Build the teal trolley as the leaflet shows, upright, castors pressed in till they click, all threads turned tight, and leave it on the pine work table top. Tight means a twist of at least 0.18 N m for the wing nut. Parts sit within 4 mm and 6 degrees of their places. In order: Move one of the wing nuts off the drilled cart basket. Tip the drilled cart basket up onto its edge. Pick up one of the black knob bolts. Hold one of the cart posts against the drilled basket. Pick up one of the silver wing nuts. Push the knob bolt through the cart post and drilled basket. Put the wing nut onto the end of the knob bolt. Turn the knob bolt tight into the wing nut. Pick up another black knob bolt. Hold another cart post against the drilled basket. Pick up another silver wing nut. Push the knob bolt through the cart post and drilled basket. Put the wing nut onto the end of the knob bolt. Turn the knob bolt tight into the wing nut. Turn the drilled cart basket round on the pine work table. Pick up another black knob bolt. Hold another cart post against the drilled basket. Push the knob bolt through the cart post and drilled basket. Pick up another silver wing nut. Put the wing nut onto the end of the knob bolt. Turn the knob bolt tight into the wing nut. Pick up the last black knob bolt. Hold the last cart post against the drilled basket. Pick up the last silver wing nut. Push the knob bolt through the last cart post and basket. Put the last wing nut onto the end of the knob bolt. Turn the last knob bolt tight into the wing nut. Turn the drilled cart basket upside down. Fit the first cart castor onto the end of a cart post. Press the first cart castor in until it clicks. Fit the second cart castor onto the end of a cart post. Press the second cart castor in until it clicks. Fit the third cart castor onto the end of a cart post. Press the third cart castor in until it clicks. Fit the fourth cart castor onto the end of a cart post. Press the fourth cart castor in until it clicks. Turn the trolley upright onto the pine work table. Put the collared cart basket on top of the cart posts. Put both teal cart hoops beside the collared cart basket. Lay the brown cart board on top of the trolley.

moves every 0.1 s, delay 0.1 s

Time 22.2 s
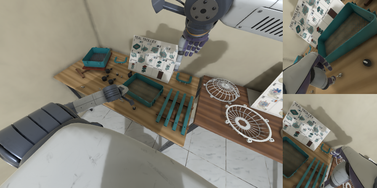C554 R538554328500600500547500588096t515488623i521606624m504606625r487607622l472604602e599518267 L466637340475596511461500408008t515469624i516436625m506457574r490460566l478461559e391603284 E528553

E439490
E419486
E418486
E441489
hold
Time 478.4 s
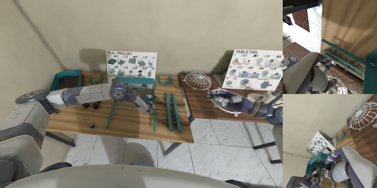C550 R587588317400500508508535593014t515532624i524561625m506561625r490543556l478542551e619608213 L516613328576534556477434572034t515478624i524429626m506429625r490460566l479461560e397580301 E505549

R500500500 L516505502487487502500
L516505502487487502500
L517504502487486502500
L517504502487486503500
L516505502487487502500
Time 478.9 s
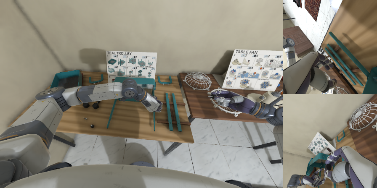C550 R588588317400500508508534594014t515532624i524561625m506561625r490543556l478542551e619608213 L524616329559552562460452578034t515478624i524429626m506429625r490460566l479461560e409582307 E505549

L516505502487487502500
L516505502487487502500
L516504502487487502500
L516505502487487502500
L516505503487487502500
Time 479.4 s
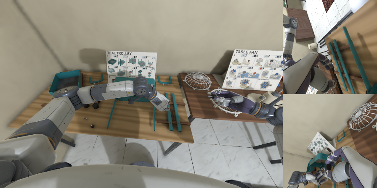C550 R588588317400500508508534594014t515532624i524561625m506561625r490543556l478542551e619608213 L532620330541569559442470576034t515478624i524429626m506429625r490460566l479461560e421584311 E505549

L516505503487487502500
L516505503487487502500e522499505
L516505503487487502500
L516505504488487502500
L516505504488487502500
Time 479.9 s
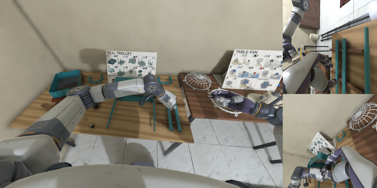C550 R588588317400500508508534594014t515532624i524561625m506561625r490543556l478542551e619608213 L541623332523585547424486563034t515478624i524429626m506429625r490460566l479461560e435585313 E505549

L516505503487487502500
Rt502511497m500494497 L516505503487487502500
L516505504487487502500
L516505504488487502500
L516506504487487502500
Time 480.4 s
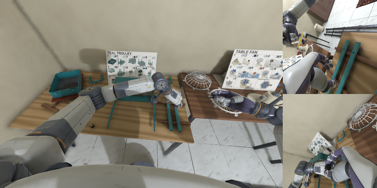C550 R588588317400500508508534594014t516532624i524561625m506561625r490543556l478542551e619608213 L549626333511595530412495547034t515478624i524429626m506429625r490460566l479461560e445586313 E505549

L516506504487487502500
L515506504488487502500
L515506504488487502500e520496499
L515506504487488502500e518490501
L514507504488488502500e517488502
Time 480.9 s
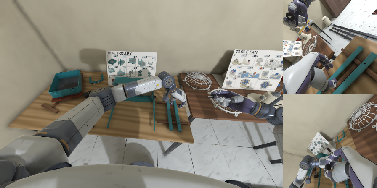C550 R588588317400500508508534594014t516532624i524561625m506561625r490543556l478542551e619608213 L557630334502600508403500524034t515478624i524429626m506429625r490460566l479461560e457586312 E505549

L512510503490489502500e515490501
L508513502494493501500e511493500
L504514502497496500500e507495501
L502513501498498500500
L501509501
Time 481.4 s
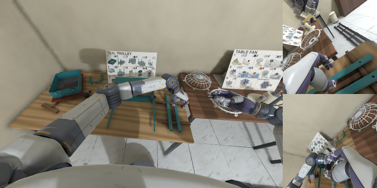C550 R588588317400500508508534594014t516532624i524561625m506561625r490543556l478542551e619608213 L562636335499600492400500508034t515478624i524429626m506429625r490460566l479461560e464581313 E505549

L500505500
hold
hold
hold
L500503500
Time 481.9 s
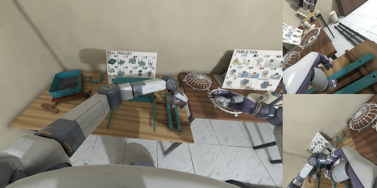C550 R588588317400500508508534594014t516532624i524561625m506561625r490543556l478542551e619608213 L563638335499600491400500508034t515478624i524429626m506429625r490460566l479461560e465582312 E505549

L500506500
L500511500
L500514501
L500516501
L500516500
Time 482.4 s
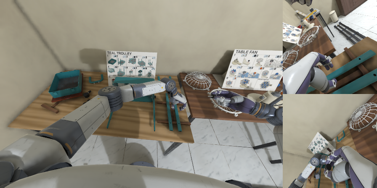C550 R588588317400500508508534594014t516532624i524561625m506561625r490543556l478542551e619608213 L563643335499600491400500508034t515478624i524429626m506429625r490460566l479461560e465584311 E505549

L500513499
L500508500
hold
hold
L500500500
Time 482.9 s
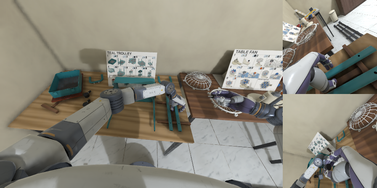C550 R588588317400500508508534594014t516532624i524561625m506561625r490543556l478542551e619608213 L563648335499600491400500508034t515478624i524429626m506429625r490460566l479461560e467587310 E505549

hold
Lt500496500i500506500m500505500
hold
Lt500496500i500506500m500505500
Lt500497500i500506500m500505500
Lt500497500i500506500m500505500
Lt500497500i500506500m500505500
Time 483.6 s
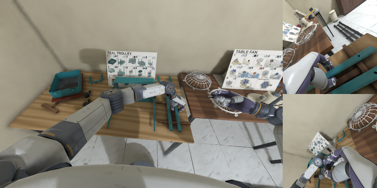C550 R588588317400500508508534594014t516532624i524561625m506561625r490543556l478542551e619608213 L563648335499600491400500508022t515473624i524437626m506436625r490460566l479461560e467587310 E505549

Lt500496500i500506500m500505500
Lt500501500i500501499m500505500
Rt500511497m500495498 Lt500496499i499503499m500501499r500500499
Lt501491498i499504498m500502498r500500497l500500498
Lt501486496i499506498m499503497l501500497
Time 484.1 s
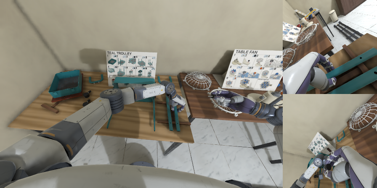C550 R588588317400500508508534594014t515532624i524561625m506561625r490543556l478542551e619608213 L563648335499600491400500508018t515472624i524440626m507439625r490460565l479461559e467587310 E505549

Lt501488497m499504498r500500497
Lt501488497i499507498m500505498r500500497l501499497
Lr500500497
Lr500500497l500500498
Lr500500497l500500498
